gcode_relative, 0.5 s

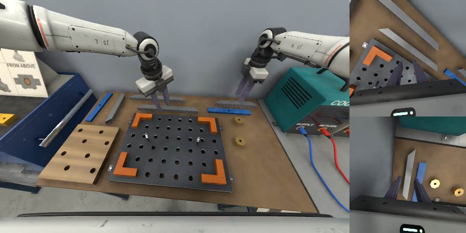R 620 -338 921, 1 -1 -100, -100 9 -1, 45. L 531 54 937, 9 -12 -99, 63 -76 15, 36. Base. Head 0 50. Camera 147 0 1317, 64 0 -77, 0 -100 0

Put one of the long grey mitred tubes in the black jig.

T2 G91 G1 X105.9 Y62.2 Z-4.3 A-2.5 B-1.8 C40.2 S35.6
